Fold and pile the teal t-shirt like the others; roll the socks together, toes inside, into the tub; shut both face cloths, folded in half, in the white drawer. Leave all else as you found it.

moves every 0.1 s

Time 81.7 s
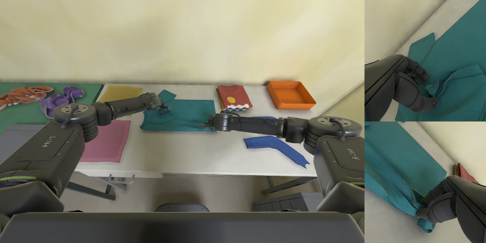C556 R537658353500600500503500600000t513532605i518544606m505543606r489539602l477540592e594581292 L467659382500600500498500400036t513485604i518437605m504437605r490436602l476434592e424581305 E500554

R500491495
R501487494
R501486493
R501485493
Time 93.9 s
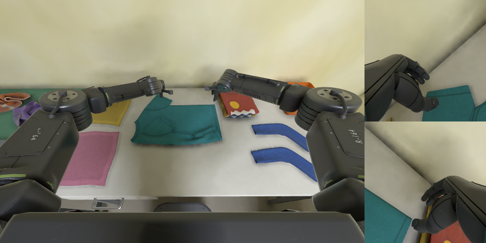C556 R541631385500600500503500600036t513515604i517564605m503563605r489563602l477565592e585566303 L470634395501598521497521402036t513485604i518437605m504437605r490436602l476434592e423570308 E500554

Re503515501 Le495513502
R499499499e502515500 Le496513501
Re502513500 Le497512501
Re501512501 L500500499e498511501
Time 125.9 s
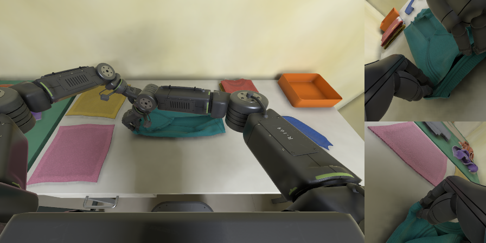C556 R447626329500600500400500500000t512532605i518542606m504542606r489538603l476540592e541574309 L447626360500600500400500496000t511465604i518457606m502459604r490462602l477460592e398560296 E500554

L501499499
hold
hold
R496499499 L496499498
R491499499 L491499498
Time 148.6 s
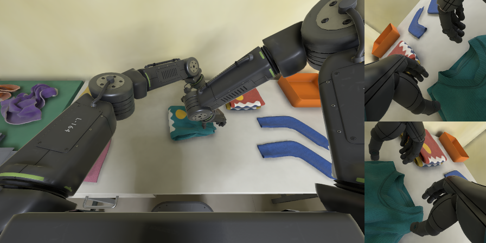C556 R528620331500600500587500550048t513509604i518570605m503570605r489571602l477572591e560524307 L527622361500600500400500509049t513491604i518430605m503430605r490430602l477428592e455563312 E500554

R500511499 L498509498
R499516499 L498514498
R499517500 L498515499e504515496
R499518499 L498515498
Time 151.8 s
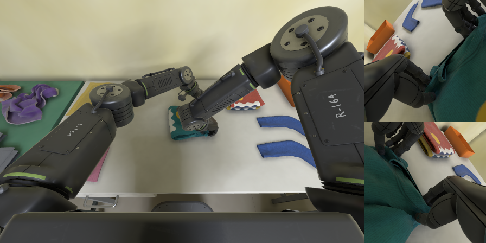C556 R524631330499600500587501550009t513526605i518549606m503546606r490544603l477542592e554533311 L521631362500600500400500509009t512476605i518454606m503455606r490458603l477457592e453570312 E500554

Rt500509498i499492498m501496498r500495499l500498500
Rt502525492i498485494m501493496 Lt501491498i499506498m500503498
Rt504537482i498478489m502490493 Lt502476492i499514494m501506495r500501500
Rt505539478i498477488m501488493 Lt505463482i498521489m501510493
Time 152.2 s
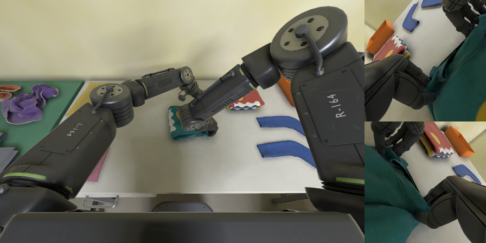C556 R523631330499600500587501550005t513528604i516546606m504545606r489540603l477540592e554533311 L521631362500600500400500509006t512475604i518456606m503457606r490461602l477460592e453570312 E500554

Rt505538478 Lt506461479i498523488m501511493
hold
Lm501512493
Ri497477488m496486493 Lt506463479i497524487m502513493
hold
R500500500i497476488 L500501499m502514493
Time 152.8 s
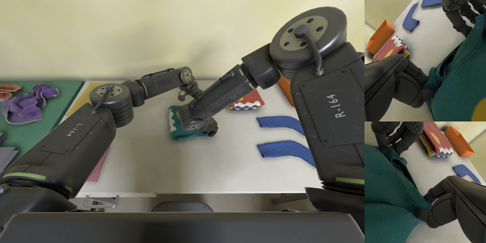C556 R524631330500600500587500550004t514530604i518546606m508546606r489540603l477540592e554533311 L521631362500600500400500509002t512472603i518456606m502457605r489462602l477460592e453570312 E500554

R499495500 L499496499t506462479
R498490500500499500500t505537478m496485492 L498491499i497524487
R497485499 L496486499i497525487m501515492
R496482498501498499500 L496483498t506463478
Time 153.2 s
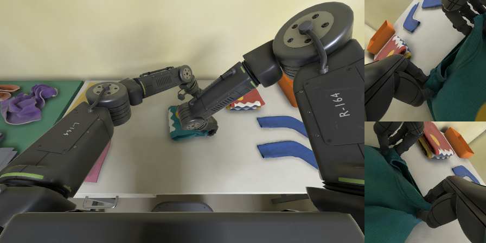C556 R523629329499600500586501550003t513530604i518545606m506546607r489540603l477540592e554531310 L521630361500600500400500509002t512471604i518456606m503456607r489462602l477460592e450568311 E500554

R496482498t505537478i498476487m499484492 L496481498t507462478i497526486m501517491
R497482498500498500500 L496482498i497525486
R497483499 L496482499
R498486499t506537478i498475487m501484492r500499500 L497486499t507461477
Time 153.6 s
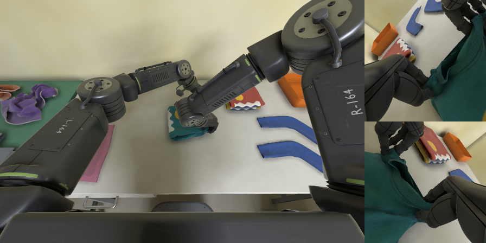C556 R522623329500600500585500552003t513530604i517545606m503545607r489539602l477540592e555527309 L519623361500600500400500509002t511471604i518457606m503456607r489462602l477460592e447565312 E500554

R498491499500499500500
L499496499i496525486
Rt505538478
R500500499m500484491
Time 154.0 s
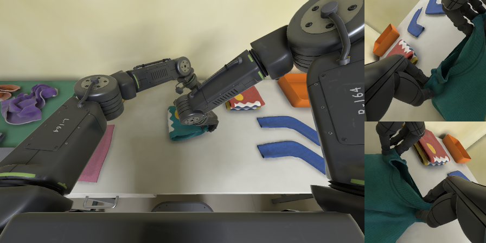C556 R521621329500600500585500553002t513530604i518545606m505545607r489539603l477540592e555526308 L519621361500600500400500509002t512471604i519457606m503456607r489462602l477460592e447564312 E500554

Rt505538477
Ri497474487m500483491
hold
hold
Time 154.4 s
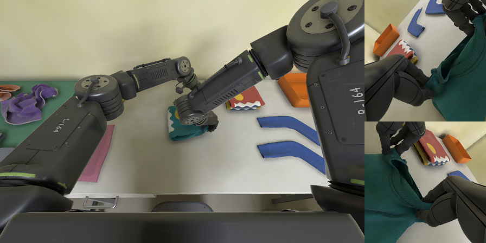C556 R521621329500600500585500553002t513530604i518545606m504546608r489539603l477540592e555526308 L519621361500600500400500509002t512471604i519457606m503456607r489462602l477460592e447564312 E500554

R501500499t506539476i497474486m501482490
hold
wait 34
R499497499 L498497498500499500500
R497494499 L497494498
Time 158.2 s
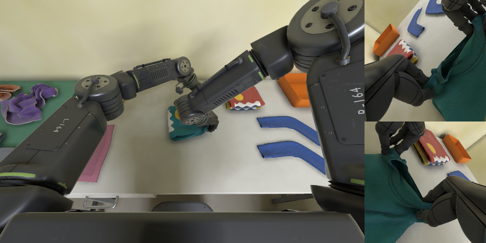C556 R522621329500600500585500553002t513530604i518545606m503545608r489539602l477540592e555526308 L519621361500600500400500509002t512471604i519457606m503456607r489462602l477460592e446564312 E500554

R496491499500499500500e495491497 L495491499
R496490498e492487495 L494489499500499500500
R496489499500498500500e490485494 L494488499e493491501
R495488498e491486494 L493488498500498500500
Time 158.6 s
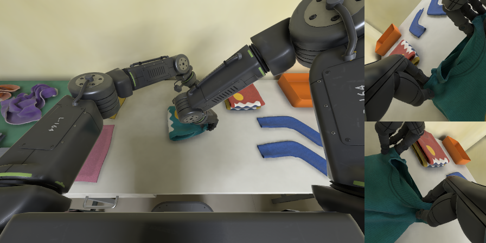C556 R520618329500600500584500554002t513530604i518545606m503545608r489539602l477540592e553522307 L517618361500600500400500508002t512471604i519457606m503456607r489462602l477460592e444562313 E500554

R494486499500498500500e494488495 L493487498
R494486499e497491496 L492486498500498500500
R494485499500498500500e499491496 L492485498500498500500
R494485499500498500500 L491485499500498500500
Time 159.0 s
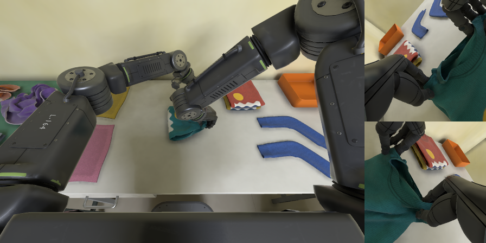C556 R519614329500600500583500556002t513530604i518545606m503545608r489539602l477540592e552518305 L515614361500600500400500506002t512471604i519457606m503456607r489462602l477460592e440559313 E500554

R494484499500497500500 L491483499500497500500
R494484499500497500500 L490483499
R494483499500497500500e498489493 L490483499500497500500
R493482499501497500500e495485491 L489482498500497500500
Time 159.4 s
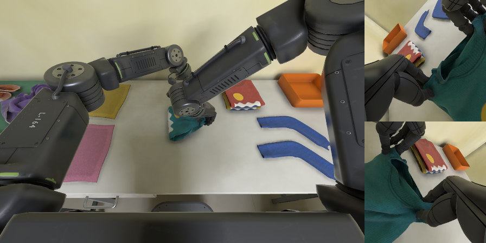C556 R517609329500600500581500558002t513530604i518545606m503545608r489539602l477540592e552515303 L512609361500600500400500503002t512471604i519457606m503456607r489462602l477460592e436556313 E500554

R493482499500496500500e492482489 L488482498500496500500
R493481499500495500500e494483489 L488481498500495500500
R493481499500495500500 L487481498500495500500
R493481499500494500500 L487481498500494500500
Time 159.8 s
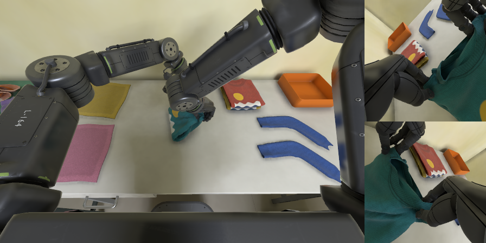C556 R514603329500600500578500562002t513530604i518545606m503545608r489538602l477540592e550509299 L508603361500600500400500498002t511471604i519457606m503456607r489462602l477460592e431552312 E500554

R493481500500494500500 L486480499500494500500
R494480500500493500500 L486480498500493500500
R494480501500492500500i497473486 L486481498500492500500
R495481501500492500500 L485481498500491501500
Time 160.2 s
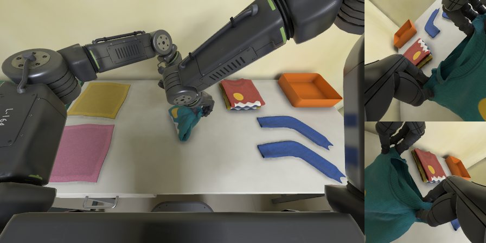C556 R512597329500600500574500567002t513531604i518545606m503545608r489538602l477540592e552506297 L504597360501600500400501491002t511471604i519457606m503456607r489462602l477460592e425548310 E500554

R495481501500491500500 L485481498500491501500e485485494
R496482501501490500500 L485481498500490500500e486482494
R497482502501489500500 L486482497500490500500e485485493
R498482502500489500500 L486482497500489500500e486486493
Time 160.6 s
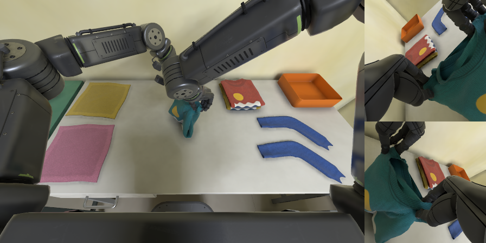C556 R511591330500600500565500576002t514531604i518546606m503545608r489538602l477540592e554503295 L499591360500600500402500479001t511471604i519457606m503456607r489462602l477460592e420542308 E500554

R499483503500488501500 L487483497500488500500e486486492
R500484503500487501500 L487484498500487500500
R502484504500486501500 L488484497500486500500
R503485505500486500500 L489485497500486500500
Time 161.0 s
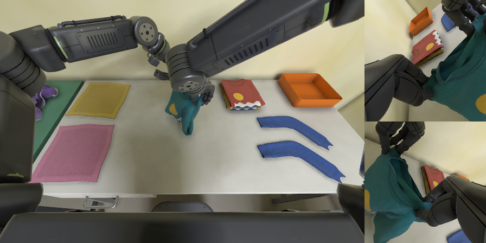C556 R510585332500600500554500584002t514531604i518546607m503545608r489538602l477540592e559501292 L494585360500600500406500465001t511471604i519458606m503456607r489462602l477460592e415537305 E500554

R504486506500485500500 L490486496500485500500
R504487506500485500500 L491487496500485500500
R505488507501484500500e519498494 L492487496500484500500
R506488507501484500500e521500494 L493488495499484501500
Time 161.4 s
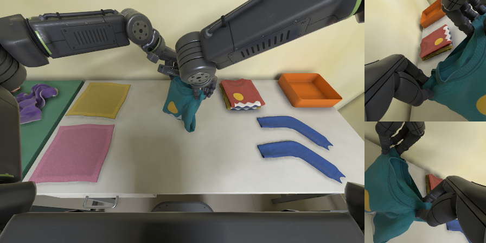C556 R511581334500600500539500592002t514531604i518546607m503545608r489538602l477540592e565500290 L491581359500600500414501449001t510471604i519458606m503456607r489462602l477460592e412532302 E500554

R507489508500484500500e525505497 L494489495499484500500m502517490
R508490508500484500500e527509498 L494490495500484500500
R508491509500483500500e526509498 L495490495500484500500
R508492509500483500500 L496492495500484501500
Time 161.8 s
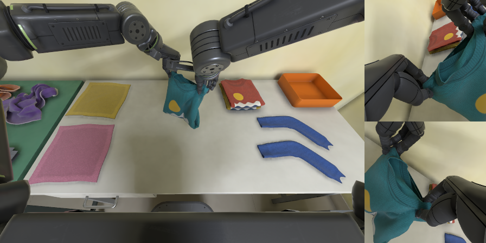C556 R513578337500600500521500598002t514531604i518546607m503545608r489538602l477540592e573502289 L489578357501600500425500434000t510469604i519458606m502459606r489462602l477460592e410526300 E500554

R507493509500483500500 L497492494500484501500i495525486m503514492e503481493
R507493509501484500500 L497493494500484501500t508463477e504481493
R507494509501484501500 L498493493500484500500
R507494509501484501500 L498494493500484500500t508463477
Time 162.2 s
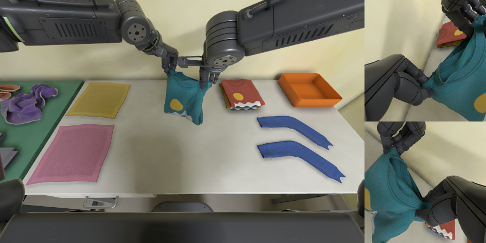C556 R516576341500600500502500600002t515531604i518546607m503545608r489538602l477540592e580504288 L488576356500600500438500422000t510468603i519458606m502459606r489462602l477460592e411520297 E500554

R507495509500485500500 L499494494500484500500
R506495509500485500500 L499496494500485500500
R506495509500486500500 L500496494500485500500
R505496509500485500500 L500496493500486500500
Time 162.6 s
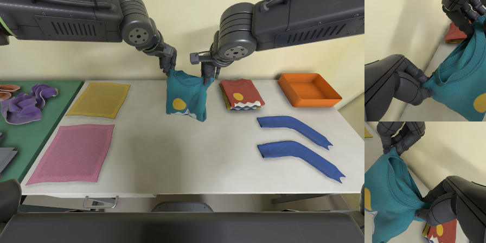C556 R518574344500600500485500599002t515531604i518546607m503545608r489538602l477540592e586507287 L487574354500600500453500412000t510468603i519458606m502459607r489462602l477460592e412516296 E500554

R505497508500486500500 L500496493500486501500
R504497508501486500500e509508500 L501497493500486501500
R504497508501487500500e508507500 L501497494500487501500
R504497508500487500500e507508501 L501497494500487500500
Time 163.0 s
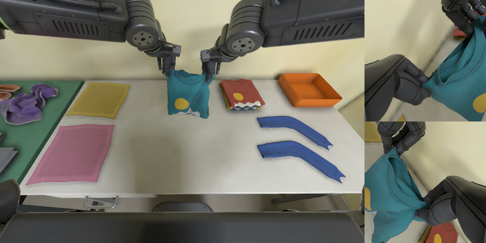C556 R519573346500600500471500596002t515531604i518546607m503544608r489538602l477540592e589510287 L488573352500600500466500406000t509467603i519458606m502459607r489462602l477460592e415513295 E500554

R504497508500488500500e507509502 L501497494501488500500t509464478
R503498507500488501500e507510502 L501498494501488500500
R502498506500489501500 L502498494500489500500
R502498506500490501500 L502498495500489500500m503515491
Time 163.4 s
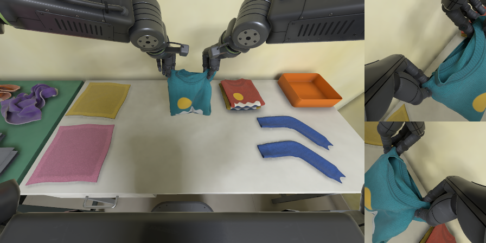C556 R520573350500600500456500590002t516531604i518546607m503544607r489538602l477540592e592513287 L488573351500600500481500402000t509467603i519458606m502459607r489462602l477460592e417510294 E500554

R502498506500490500500 L502498495500490500500e511492499
R502498506501491500500 L502498495500491500500
R502498505501491500500 L502498495500492500500
R501498504500492500500 L502498495500492500500
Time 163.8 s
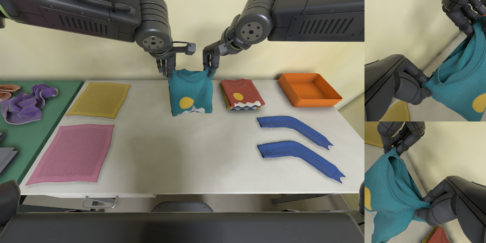C556 R521572352500600500447500585002t516531604i518546607m503544607r489538602l477540592e593515288 L489572350500600500491500400000t509467603i519458606m503458607r489462602l477460592e421508294 E500554

R501498504500493500500 L501499495500493500500
R500499503500494500500 L501499496500494500500
R500499502 L500499497500496500500
hold
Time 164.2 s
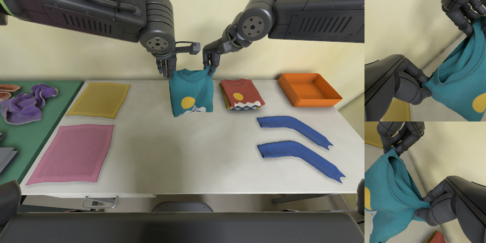C556 R521572353500600500441500581001t516531604i518546607m503544607r489538602l477540592e594517289 L489572349500600500499500400000t509466603i519458606m503458607r489462602l477460592e423506294 E500554

R500500499500499500500 L500499498500499500500
hold
hold
hold
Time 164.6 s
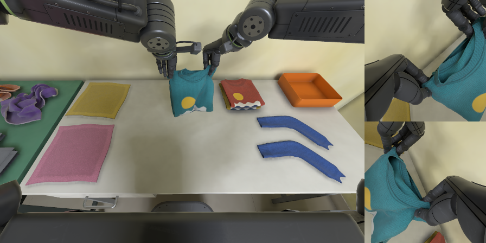C556 R521572354500600500440500580001t516531604i518546607m503544607r489538602l477540592e594518289 L490572348500600500500500400000t509466603i519458606m503458607r489462602l477460592e423506294 E500554

hold
hold
hold
hold
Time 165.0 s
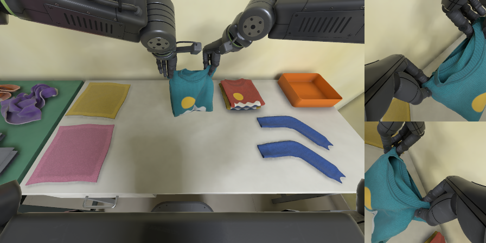C556 R521572354500600500440500580001t516531604i518546607m503544607r489538602l477540592e594518289 L490572348500600500500500400000t509466603i519458606m503458607r489462602l477460592e423506294 E500554

hold
hold
B500497500
B501489500
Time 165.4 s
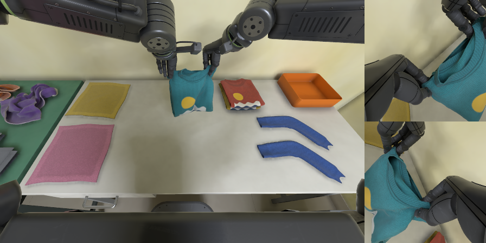C556 R521572353500600500440500580001t516531604i518546607m503544607r489538602l477540592e594518289 L490572348500600500500500400000t509466603i519458606m503458607r489462602l477460592e423506294 E500554

B502476500
B503463500
B503452500
B504444500
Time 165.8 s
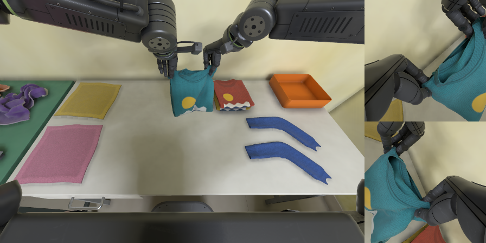C556 R522572354500600500440500580001t516531604i518546607m503544607r489538602l477540592e592518289 L490572348500600500499500400000t509466603i519458606m503458607r489462602l477460592e421506294 E500554

L501499499 B504439500
B504437500
B504438500
B504442500
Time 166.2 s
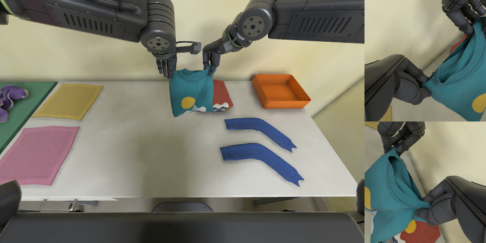C556 R521572354500600500440500580001t516531604i518546607m503544607r489538602l477540592e591518289 L490572348500600500500500400000t509466603i519458606m503458607r489462602l477460592e419506294 E500554

B504449499
B503458499
B502469500
B501482501
